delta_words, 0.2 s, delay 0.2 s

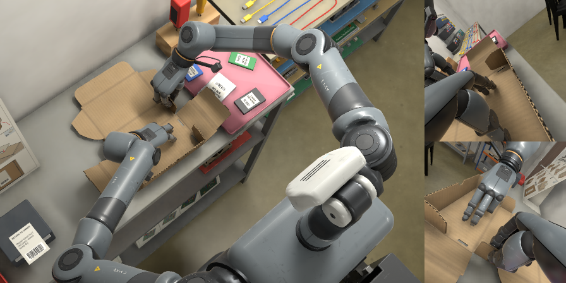R 45 1495 756, 5 100 -5, -76 1 -66, 0, tips 17 41 123, 24 54 124, 6 54 125, -14 43 56. L 12 1528 615, 2 100 4, -67 4 -74, 96, tips 17 12 121, 29 -106 123, 6 -107 124, -13 -40 67. Camera 1544, 10 92 39, 99 -11 0

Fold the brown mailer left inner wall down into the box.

R right 19 up 5 near 13 tipaway 12 cw 1 tipleft 11 open 1t505526488i499486494m500485492r500500500 L down 13 near 2 tipnear 2 tipleft 1t499504499i500500500m500499502r500500500
